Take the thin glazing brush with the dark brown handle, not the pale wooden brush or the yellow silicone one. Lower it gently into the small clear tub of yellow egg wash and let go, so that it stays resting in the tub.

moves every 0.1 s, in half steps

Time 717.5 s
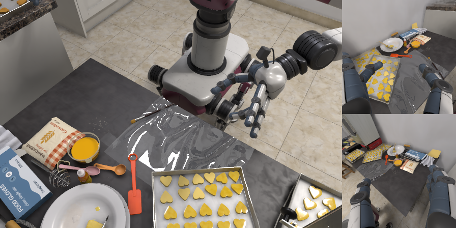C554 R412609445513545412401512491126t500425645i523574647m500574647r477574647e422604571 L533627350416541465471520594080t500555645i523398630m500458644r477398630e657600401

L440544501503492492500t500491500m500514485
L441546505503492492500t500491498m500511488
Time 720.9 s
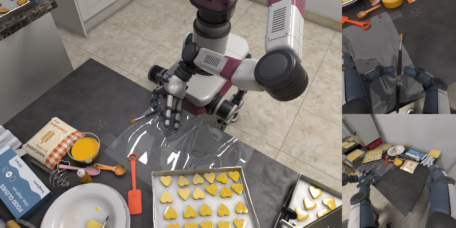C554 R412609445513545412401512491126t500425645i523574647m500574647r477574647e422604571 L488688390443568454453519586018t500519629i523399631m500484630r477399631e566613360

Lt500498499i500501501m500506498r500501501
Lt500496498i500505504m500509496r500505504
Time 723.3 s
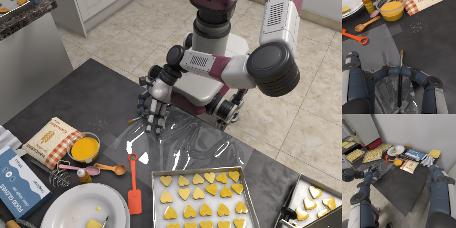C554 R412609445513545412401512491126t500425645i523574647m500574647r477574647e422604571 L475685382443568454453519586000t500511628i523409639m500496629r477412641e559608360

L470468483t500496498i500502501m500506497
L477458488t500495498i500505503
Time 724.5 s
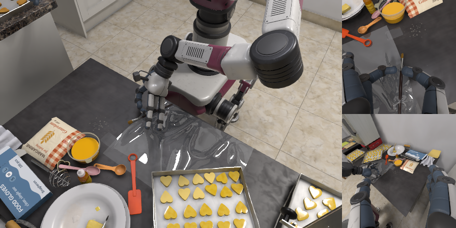C554 R412609445513545412401512491126t500425645i523574647m500574647r477574647e422604571 L477678383451577460453516587011t500515629i523401632m500487630r477401632e559599359

L550508525519496479500m500498500
L539506522516498481500
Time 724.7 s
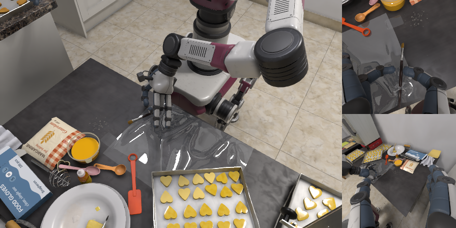C554 R412609445513545412401512491126t500425645i523574647m500574647r477574647e422604571 L482679386458583464453514587015t500517628i523398629m500485631r477398629e561598358

L526504515510498487500
L514502507506498492500
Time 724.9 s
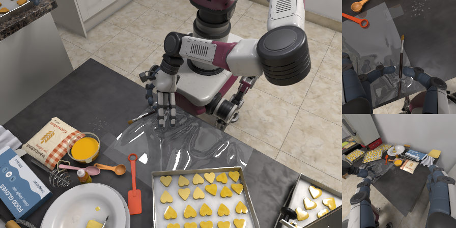C554 R412609445513545412401512491126t500425645i523574647m500574647r477574647e422604571 L486679388462587467453513588015t500517628i523397629m500485631r477398629e561597358

L505502503
hold
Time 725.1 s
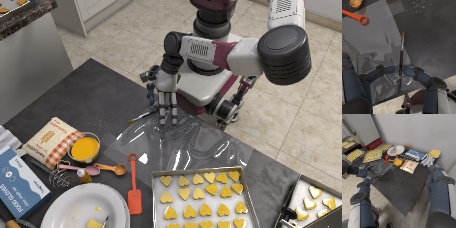C554 R412609445513545412401512491126t500425645i523574647m500574647r477574647e422604571 L486680388464588469453512588015t500517628i523397629m500485631r477398629e561596358

L500500500
L500500500
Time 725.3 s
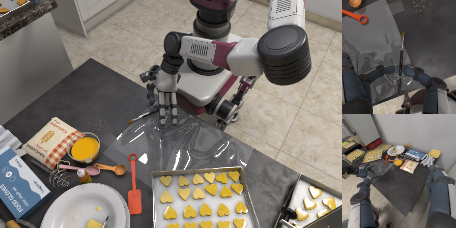C554 R412609445513545412401512491126t500425645i523574647m500574647r477574647e422604571 L486680388464588469453512588015t500517628i523397629m500485631r477398629e561596358

L500514500
L501532502
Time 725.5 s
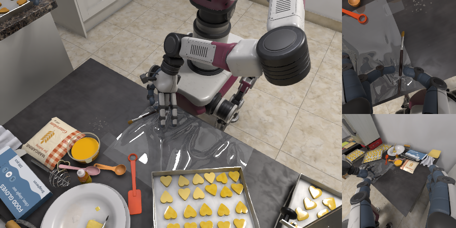C554 R412609445513545412401512491126t500425645i523574647m500574647r477574647e422604571 L486681388464588469453512588015t500517628i523397629m500485631r477398629e561597358

L500536503e497532503
L500532503
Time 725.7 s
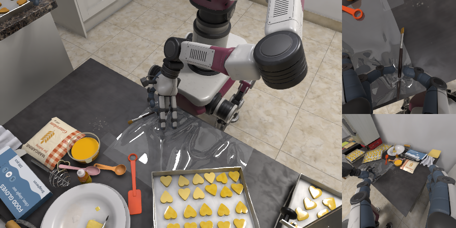C554 R412609445513545412401512491126t500425645i523574647m500574647r477574647e422604571 L486685389464588469453512588015t500517628i523397629m500485631r477398629e561600358

L500524500
L500520500
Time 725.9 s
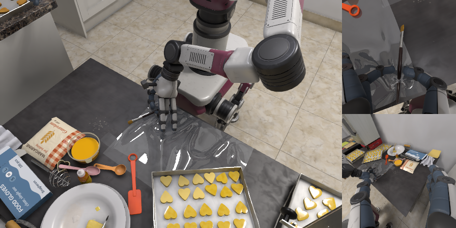C554 R412609445513545412401512491126t500425645i523574647m500574647r477574647e422604571 L486688389464588469453512588015t500517628i523397629m500485631r477398629e561602359

L500514500
hold
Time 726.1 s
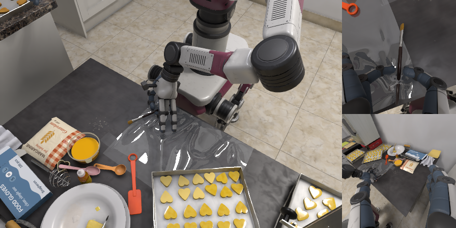C554 R412609445513545412401512491126t500425645i523574647m500574647r477574647e422604571 L486689389464588469453512588014t500517628i523397629m500485631r477398629e560603359

Lt500500501
hold
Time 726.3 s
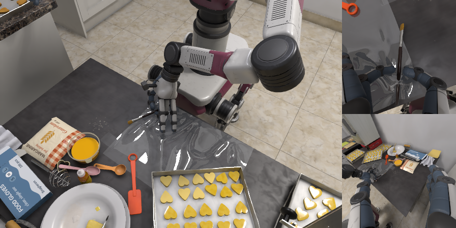C554 R412609445513545412401512491126t500425645i523574647m500574647r477574647e422604571 L486689389463588469453512588014t500517628i523397629m500485631r477398629e560603359

Lt500498502m500503500
Lt500496501m500505500
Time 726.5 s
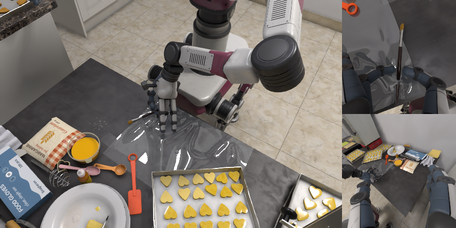C554 R412609445513545412401512491126t500425645i523574647m500574647r477574647e422604571 L486689389463588469453512588012t500516628i523397629m500486631r477398629e560603359

Lm500505500
Lt500496501m500505500
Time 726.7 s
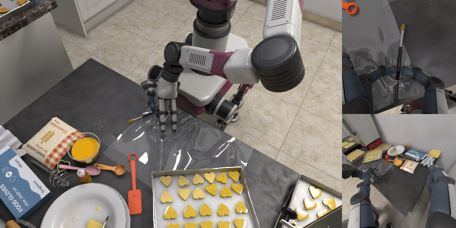C554 R412609445513545412401512491126t500425645i523574647m500574647r477574647e422604571 L486689389463588469453512588006t500513628i523397629m500489631r477398629e560603359

Lm500505500
Lt500497501m500499500
